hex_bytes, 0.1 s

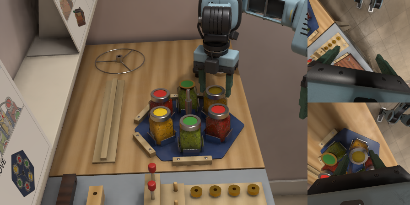R 125 709 1071, -1 100 0, 91 1 -42, 62. L 302 553 695, 0 100 0, 67 0 -74, 110. Base. Camera 805, -4 57 82, 100 6 0

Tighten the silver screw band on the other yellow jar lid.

8008008008008008006F9800800800800800800000800800800
